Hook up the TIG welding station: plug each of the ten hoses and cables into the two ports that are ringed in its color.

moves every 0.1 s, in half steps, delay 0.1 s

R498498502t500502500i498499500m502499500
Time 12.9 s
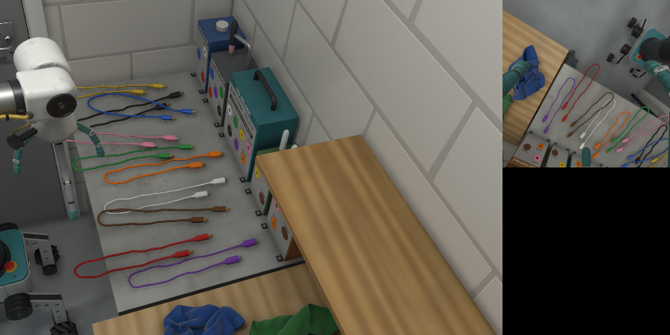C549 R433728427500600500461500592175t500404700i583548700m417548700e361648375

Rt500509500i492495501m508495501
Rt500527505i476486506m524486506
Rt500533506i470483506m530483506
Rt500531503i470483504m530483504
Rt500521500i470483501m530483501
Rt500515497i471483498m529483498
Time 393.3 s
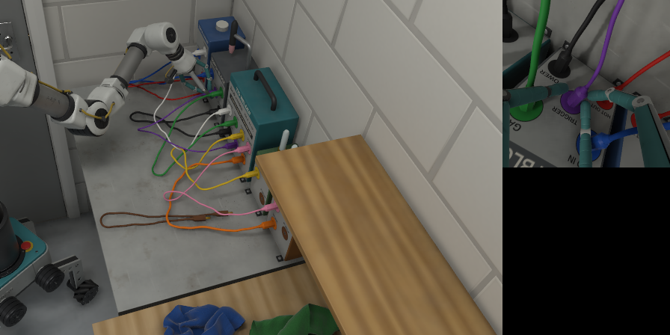C549 R502820610553583516458509591022t500466697i508504700m491505700e420776519

Rt500502501m499507502
Rt500502501m501504500
Ri499499500m503501499
Ri499499499m505498497
Rm505496496
Rm504495496
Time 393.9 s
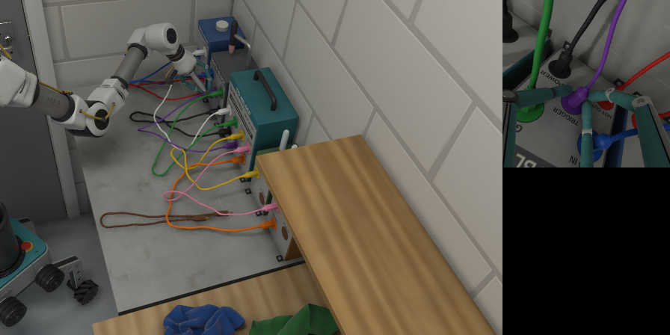C549 R502820610553583517458508590018t500471699i507504699m494505699e421776519

Ri500500501m501496498
Rm498498501
R492484500m496501504
R485466500m494503506
R464448493m496504504
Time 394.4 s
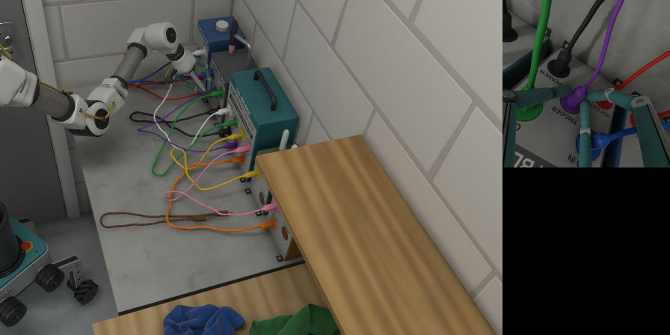C549 R501820610553583516458509590018t500471699i507504700m492503700e420776519

R437440479500502500500m500502500
R429428460502504501500m503500498
R443412439502506501500m503499498
R467414415502506501500
R490436388502506501500m501499499e500526437
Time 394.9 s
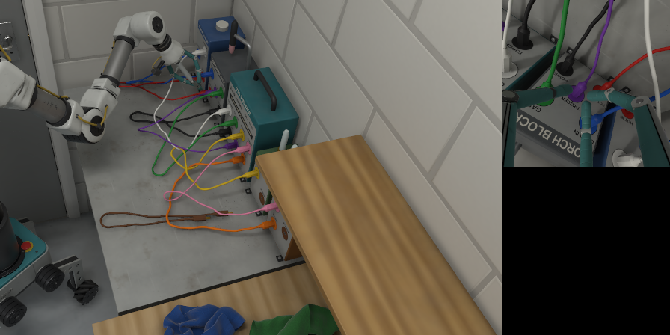C549 R491806604553583517460508591018t500471699i507504700m492505701e418780516

R502466369e498532416
R507482358502506501500
R509490352
R509494352502506501500
R509496352
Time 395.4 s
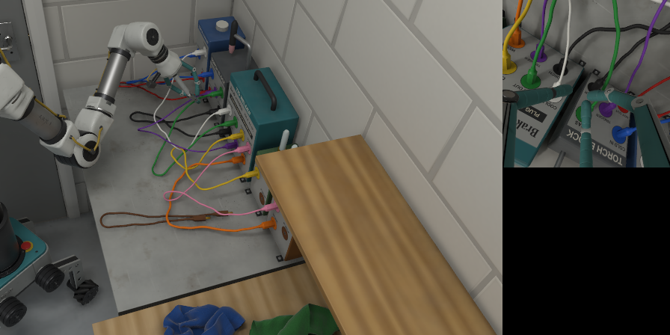C549 R492801578553583516463506593017t500471699i507504700m493504700e417786499

R509496352500506500500
R509496352500506500500
R509496352500506500500
R509496352e470506391
R509496352502504501500
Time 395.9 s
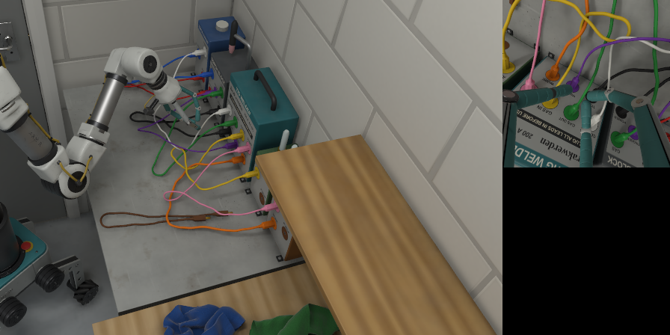C549 R495801548553583515466504594017t500471699i507504700m493504700e414790477

R508496354502506501500
R508496354
R509496352500506500500
R509496352501506498500
R508502354502506499500e443490412
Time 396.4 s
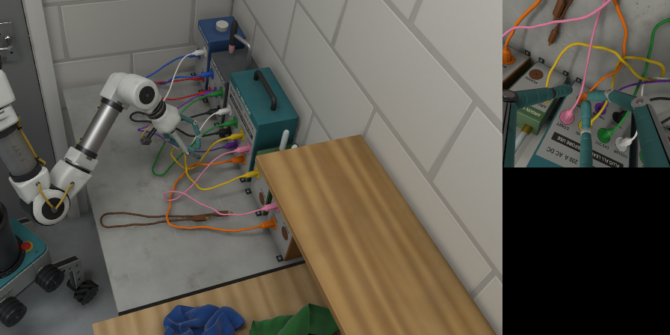C549 R497801519553583515469503595017t500471699i507504700m493504700e406790456

R507518358e434492422
R507546381502506501500e427496438
R504584416502506501500e422502460
R500612450502506501500
R499628475500506500500
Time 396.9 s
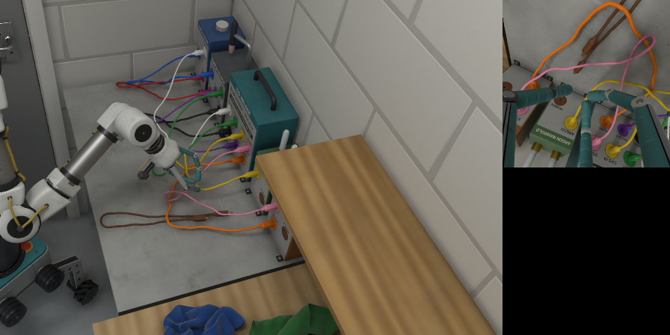C549 R499809496553583515472500596017t500471699i507504700m493504700e393788441

R497620489501506498500
R497600497
R496570501
R496538501
hold
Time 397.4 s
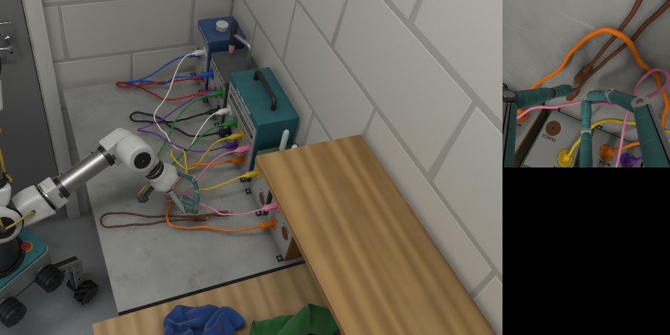C549 R499830493554583514474500597017t500471699i507504700m493504700e382790441

hold
hold
hold
R491514502500508500500
R489530501500514500500e481514530
R495536503502516501500e483516537
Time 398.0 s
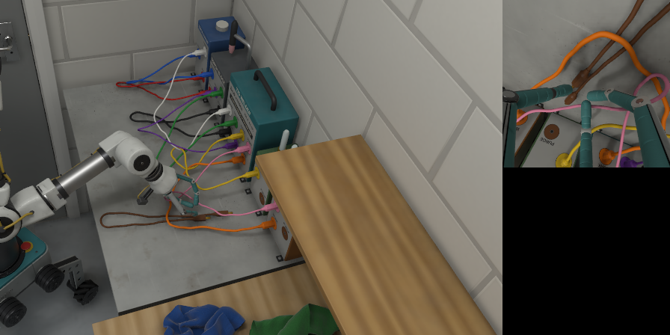C549 R499832493554583513475500597017t500471699i507504700m493504700e381791442

R507528504500514500500
R522516504
R529510502500504500500
R523512501
R511516499
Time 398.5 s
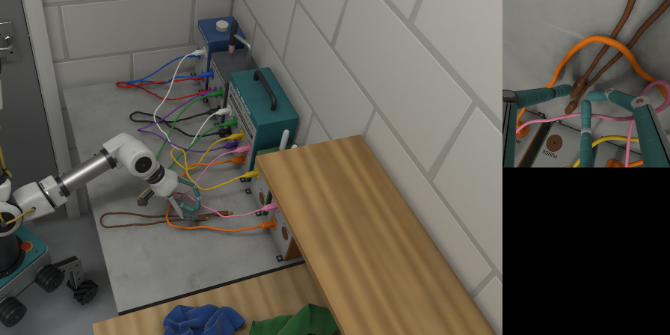C549 R501837494555583509483500599017t500471699i507504700m493504700e380793448

R502518494
R499514489
R500514487
R499514489
Ri501500500
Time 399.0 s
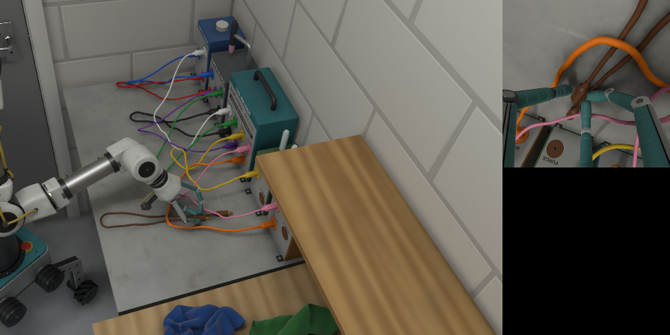C549 R502841492555583509483500599017t500471699i507504700m493504700e381793447

hold
hold
hold
R501504502497502510500
R504504507496502520500
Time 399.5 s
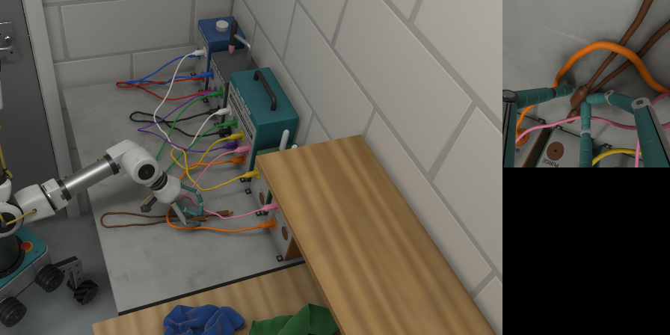C549 R502841492555583510483500599016t500471699i503505698m492504700e380793447

R505502512494502527500
R505502512495502530500
R503502509495502524500
hold
hold
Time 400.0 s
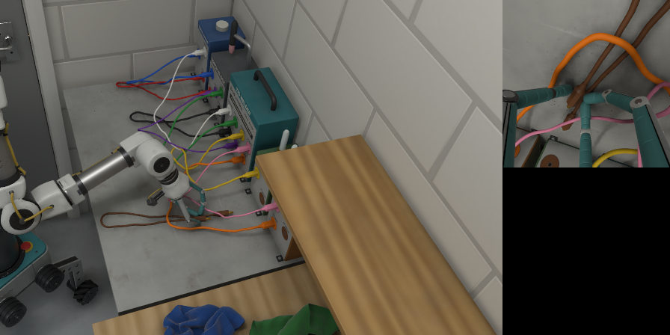C549 R503842493542591506485500599014t500471699i502501697m492504700e391792449

hold
hold
hold
R497494503i506503502
R497488503i510505503
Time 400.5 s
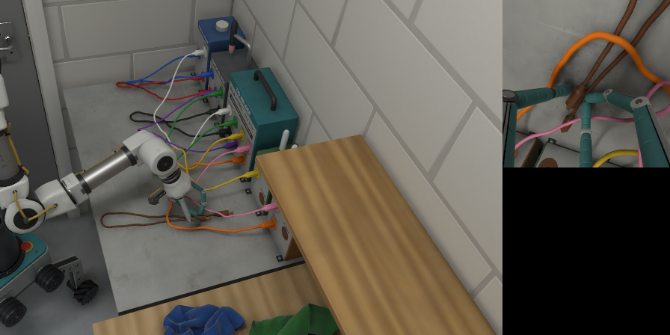C549 R503842493540592506485500599016t500471699i504503698m492504700e393792450

R498484501i512506504
R498486499i512506504
R498490493i508503503
R500494487i502500501
R499496483i495496499
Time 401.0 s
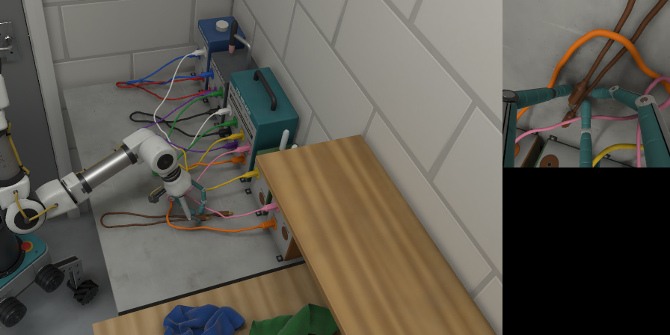C549 R503840493540592506485500599023t500471699i514508702m493504700e393792450

R500498479i490492496
R501496482
R501498484
R502500488
R500506494
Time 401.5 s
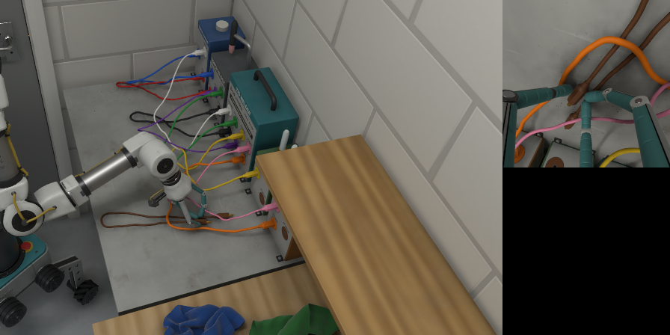C549 R503840490540592506485500599015t500471699i505501698m493504700e393791448

R499508498
R498508501
R497506503
R496504505
hold
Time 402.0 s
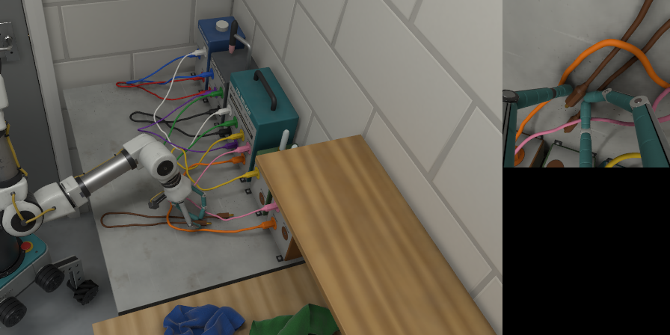C549 R503842489540592506485500599015t500471699i504500698m492503700e392791448

hold
hold
R498502499500504500500
R499502498500510500500
R501502496502514501500
R501502496502514501500e500508521
